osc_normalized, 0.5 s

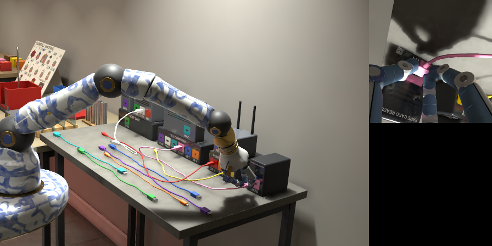R 637 -389 44, 53 3 -84, -7 100 -1, 8, tips 0 -26 145, 3 2 145, -6 2 147. Base. Camera -424 -1419 653, 59 75 -28, 80 -60 6

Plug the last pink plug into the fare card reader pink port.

[0.070, 0.007, -0.013, -0.006, -0.013, -0.001, 0.65, 0.000, 0.000, 0.000, 0.000, 0.000, 0.006, 0.000, 0.000, 0.000, 0.000, 0.000, 0.000]
